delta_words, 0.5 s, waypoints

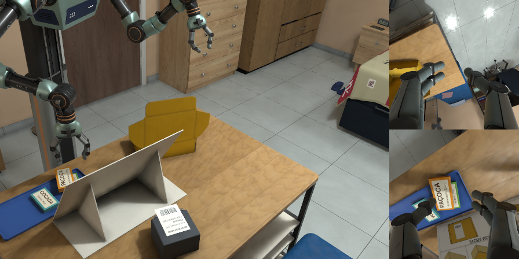R -379 849 1056, 2 100 -6, 94 0 35, 67, tips 0 -43 146, 12 41 147, -12 41 147. L 85 640 1641, 34 91 -23, 89 -24 38, 37, tips 0 28 146, 12 -26 146, -12 -26 147. Base. Camera 955, 4 56 83, 100 -7 0

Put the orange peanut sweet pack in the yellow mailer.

R left 25 down 17 near 33 ccw 2 open 11t500495499i500506499m500506499 L right 0 close 1t500500500i500500500m500499500 B500500500
